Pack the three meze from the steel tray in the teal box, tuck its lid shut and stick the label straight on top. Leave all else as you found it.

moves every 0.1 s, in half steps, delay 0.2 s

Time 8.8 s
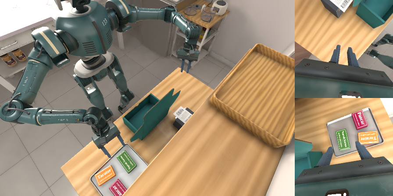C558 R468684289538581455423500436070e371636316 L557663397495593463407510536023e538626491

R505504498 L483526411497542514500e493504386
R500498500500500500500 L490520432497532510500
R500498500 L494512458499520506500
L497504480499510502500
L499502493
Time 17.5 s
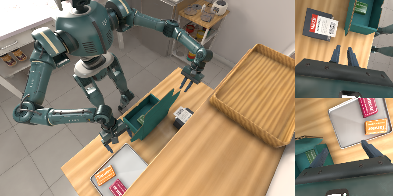C558 R472683297525592471422502437104e382637316 L554670372469590469428500570023e537629456

R441510421510508510500
R445510426510508510500
R458506444508506507500
R472504464
R486502483501502503500
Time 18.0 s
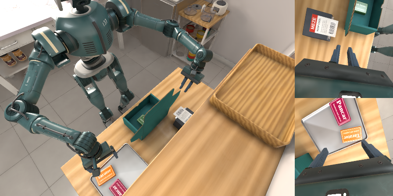C558 R454685273514597482417501444104e378634315 L554670372469590469428500570023e537629456

hold
hold
hold
hold
R503514499
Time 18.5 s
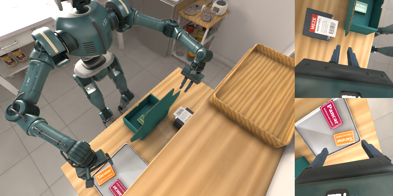C558 R450686268511598483416500445104e378634315 L554670372469590469428500570023e537629456

R503532495
R505554491
R507568488498502499500
R506570490
R505560491498500499496
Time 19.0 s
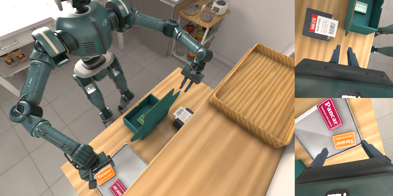C558 R451692267511598483416500445104e380636316 L554670372469590469428500570023e537629456

R504542493
R502526497500500500496
R501510498
hold
hold
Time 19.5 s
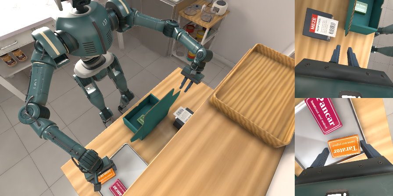C558 R452706265512598482416500446098e384642317 L554670372469590469428500570023e537629456

R500500500500500500496
hold
R500500500500500500496
hold
R500500500500500500496
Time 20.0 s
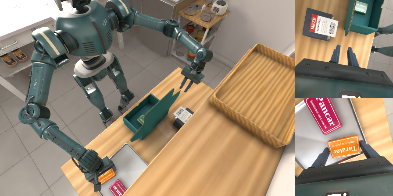C558 R452707265512598482416500446090e384642317 L554670372469590469428500570023e537629456

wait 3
R500486500
R501470503e494480494
R506450515
R512440532500498500500
R522440556500494500500
R528446577500492500500
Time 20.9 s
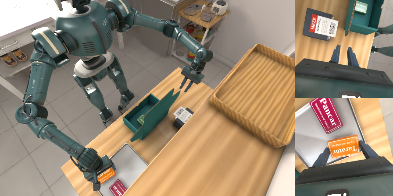C558 R452703265511598482416500446090e383639316 L554670372469590469428500570023e537629456

R532452591502492501500
R536454596502492501500
R542458597501492498500
R547462597501492498500
R553470594502492501500e542492498
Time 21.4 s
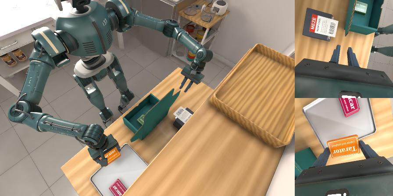C558 R460687287512598483420500440090e380636315 L554670372469590469428500570023e537629456

R562478590502492501500e557494500
R571486586500492500500e571500505
R577492584500490500500e581506511
R580498579501490498500e583506516
R582504575501492498500e584506522
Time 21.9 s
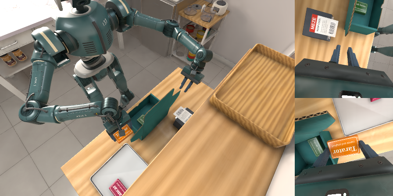C558 R475679312514598484424500435090e393635316 L554670372469590469428500570023e537629456

R582504571500492500500e586502527
R576504565500492500500
R557502550
R537500532501496498500
R517500514
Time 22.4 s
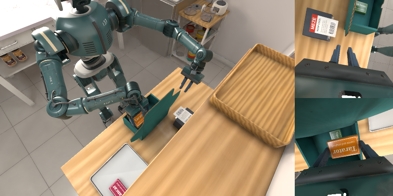C558 R496680332515598485430500429090e415636322 L554670372469590469428500570023e537629456

hold
hold
hold
R497508501
R496522503499500502500
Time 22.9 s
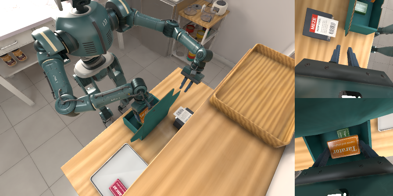C558 R501680337516598486431501427090e420636325 L554670372469590469428500570023e537629456

R496542503
R496558503
R496564503
R497564501
R497554501
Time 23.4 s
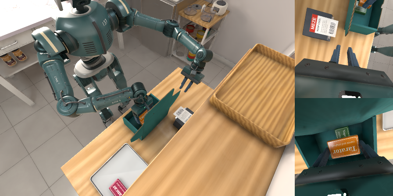C558 R500691337515598486431500427090e420640326 L554670372469590469428500570023e537629456

R500540500e498512503
R500524500
R500512500500500500510
R500506500
hold
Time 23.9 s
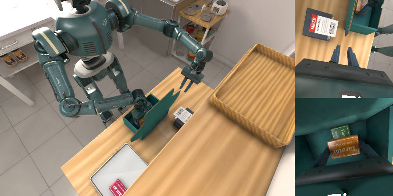C558 R500702337515598486431500427090e419646327 L554670372469590469428500570023e537629456

hold
hold
hold
R500484500
R500464500
R498438499
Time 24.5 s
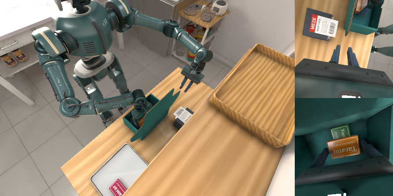C558 R500702337515598486431500427100e419646327 L554670372469590469428500570023e537629456

R494420494498500499470
R478424481497500498500
R461438467496500495500
R441460449495500493500e430476466
R431480434491500491500
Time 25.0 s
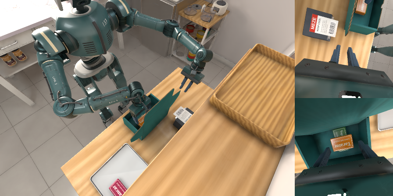C558 R498686336516598484431499427087e417640324 L554670372469590469428500570023e537629456

R429490422490500490500
R433494415490502490500
R439498411491500491500
R444500407490500492500
R453504400489500491500
